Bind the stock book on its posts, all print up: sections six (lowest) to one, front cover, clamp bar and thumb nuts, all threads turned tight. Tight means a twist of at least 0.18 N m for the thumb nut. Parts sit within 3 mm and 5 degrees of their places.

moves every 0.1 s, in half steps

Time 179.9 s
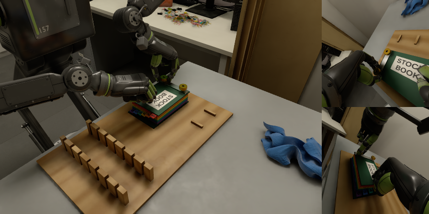C540 R490610392541590514585456529000t521544580i517551625m506544574r490540567l477539560e385571338 L504606421500600501403500477020t515476624i524442626m507439626r490460566l479461560e516534476

L497498500499552498500t500498500i499503499m500502499
L497498500500564500500t500489498i499509498m499504498r500500499l500499499e508488552
L498498501500572500500t501481495i498513496m499507496r500500497l500500497
L497496503500576500500t501480494m499508496l501500497
L498498504500576500500t501479494i497513496m500509496r500500497l501500497
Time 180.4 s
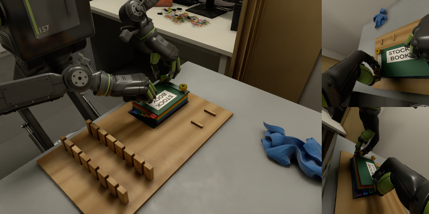C540 R490610392541590514585456529000t521544580i517551625m506544574r490540567l477539560e385571338 L503607421500600501407500536017t516474624i524442626m506441625r490460563l479461557e518533491

L498498504500576500500t500477493i497514495m500510496r500500497l501499497e501504587
L500496506500576500500t500475492i497516494m500511495
L501496504500576500500t500476492r500500497l500500498
Ri500499499 L502498506500576500500i496517493r500500497l500500498e490502567
Ri500499499 L502498506500574500500l500500498
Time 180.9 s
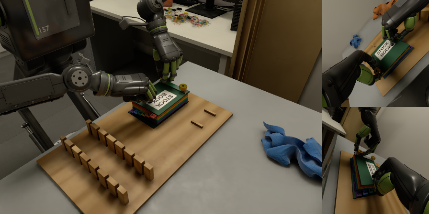C540 R490610392541590514585456529000t521544580i517551625m506544574r490540567l477539560e385571338 L503607421501600500453500588016t517472624i526442626m507440625r491460559l479460554e517534511

Ri500499499 L501498507501572502500
Ri500499499 L502498506501566502500r499499498l500499498
L505498506500560500500
L505498506500558500500e503530513
L504498505500560500500t499479493m498513494r500498499l500499499e508554509
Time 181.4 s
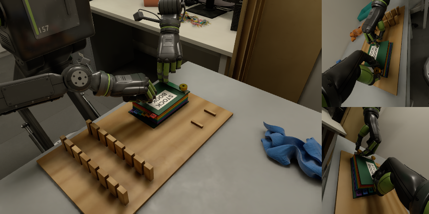C540 R490610392541590515585456529000t521544580i517552626m506544574r490540567l477539560e385571338 L503607421501600500512500599016t516471624i525441627m507439626r490459557l479459551e516535516

Ri500498499 L504498505501564502500e510556496
R498516494i500498499 L505498506503568500500
L504498505503572500500
R495514494 L501498504501576502500
Ri500497499 L501498504501578502500
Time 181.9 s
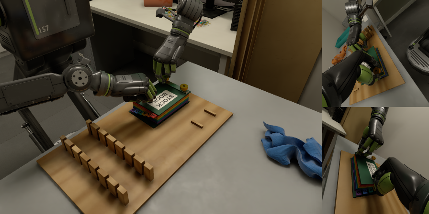C540 R490610392541590514585456529000t521544580i517552626m506544574r490540567l477539560e385571338 L503607421500600500569500572016t514471624i525442626m505439626r490457556l478458551e519546510

L501498504503578500500e508510440
L501498504502576499500
L501498504502576499500t503478493i496517493m500514494
L500498503503578500500e499500429
R498516494i501496498 L500498503503578500500
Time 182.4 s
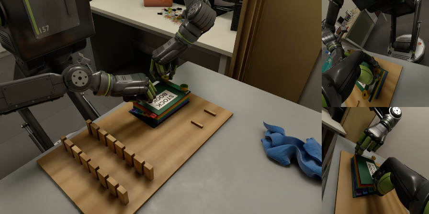C540 R490610392541590514585456529000t521544580i517552626m506544574r490540567l477539560e385571338 L503607422500600499600500510016t513472624i524443626m505440626r490457556l478458551e520548493

L500498503503576500500
R496514495 L500498503503576500500e490490431
Ri500496498 L498498501502576499500t504476492m500512494
Ri500496498 L498498501502570499500
L498498501500560500500e490494461
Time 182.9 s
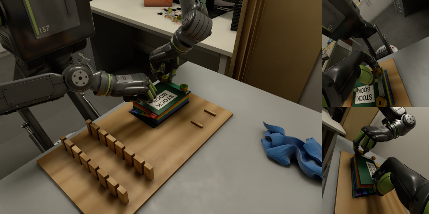C540 R490610392541590514585456529000t521544580i517551625m506544574r490540567l477539560e385571338 L503607422500600500583500444016t514473624i523444626m505441625r490457556l478458551e518547477

L497498500500546500500
L497498500500532500500
L496498501500518500500
Li497515494m501510496
hold
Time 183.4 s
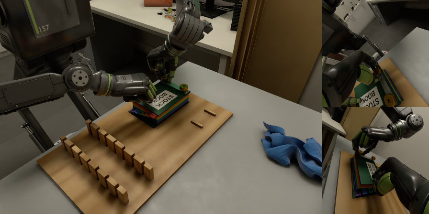C540 R490610392541590514585456529000t521544580i517550625m506544574r490540567l477539560e385571338 L503607422500600500565500424016t514474624i523444626m506441625r490457556l478458551e516546473

R495516494 L497498500
Ri500497499 Lt502479493i498512495m499508496
R495514494 L497498500502496499500t501492498i499505498m499503498
L497498500502492499500t500501500i500499500m500499500
R495516494 L497496500500482500500t500503500i500497500m500497500
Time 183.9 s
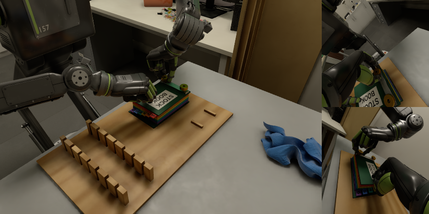C540 R490610392541590514585456529000t521544580i517551625m506544574r490540567l477539560e385571338 L503607422500600501567500426018t514475624i524443626m506440625r490457556l478458551e516546472

L498494501500472500500t500504500i500495500m500495500
L500496500500458500500t501510500i501481500m500486500r500502503l500501501e507498529
L500498500499442498500t501508500i499484500m500488500r500502506l500502505
L500498500499428498500t501501500i499489499m500492500r500502506l500501504
L499498498498418501500i499498499r500500503l500500505e511502562
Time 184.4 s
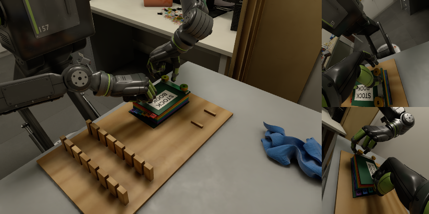C540 R490610392541590514585456529000t521544580i517551625m506544574r490540567l477539560e385571338 L503606422501600501593499463042t515484625i523426626m506427625r490460561l478460554e519547481

Ri501496498 L499498498498414501500t500496500r500500502l501501504
L500496500500414500500r500500502l501501504
R496514495 L500496500500414500500e502492578
Ri500496498 L499498498498412501500r500500502
Ri500496498 L499498498498412501500r500500502
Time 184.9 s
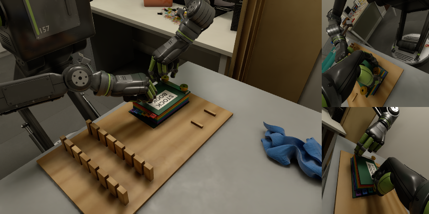C540 R490610392541590514585456529000t521544580i517551625m506544574r490540567l477539560e385571338 L503606422500600501591499541039t515480625i523426625m506427625r490460564l479461559e520546501

L499496498499414498500e491486572
L499496498499414498500
L497496497500414500500e487468552
R495516494 L497498500498422501500e486462533
Ri500497499 L497496500498430501500
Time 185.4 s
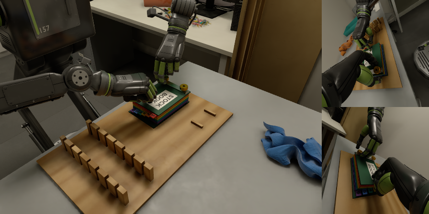C540 R490610392541590514585456529000t521544580i517550625m506544574r490540567l477539560e385571338 L503606422501600501536499593039t515480625i523426625m506427625r490460566l479461559e517539515

L496498498500436500500e493478514
L496500498500438500500e498506507
Ri500497499 L497498497500436500500e504530505
L500498497500430500500e508542493
L500498497500420500500
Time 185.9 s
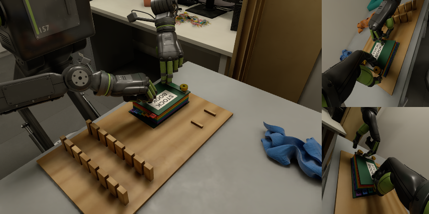C540 R490610392541590514585456529000t521544580i517550625m506544574r490540567l477539560e385571338 L503606422500600501477499597039t515480625i523426625m506427625r490460566l479461559e517542517

Ri500497499 L499498496500414500500
L499496496499412498500
L499498496499412498500
L499500496500412500500e509496407
L499500496501412502500e500484397
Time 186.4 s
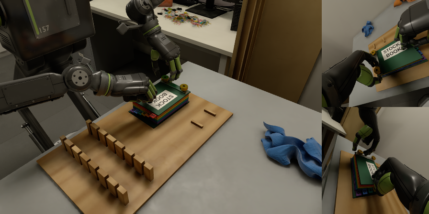C540 R490610392541590514585456529000t521544580i517550625m506544574r490540567l477539560e385571338 L503606421500600500414500551039t515480624i523426625m506427625r490460566l479461559e520543499

L497500497501412502500
L499500498502416499500e491494410
Ri500497499 L497500500503424500500e487478424
L499498498503438500500e483462438
L499498498500454500500e483462456
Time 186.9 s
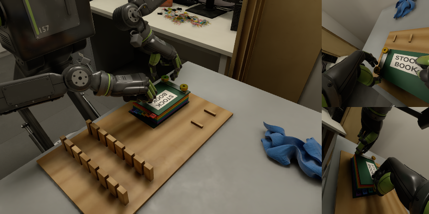C540 R490610392541590514585456529000t521544580i517551625m506544574r490540567l477539560e385571338 L503606421500600500402500482039t515480625i523426625m506427625r490460566l479461559e517538478

L498498501500470500500
L498498501500486500500e492490485
hold
hold
R495514494
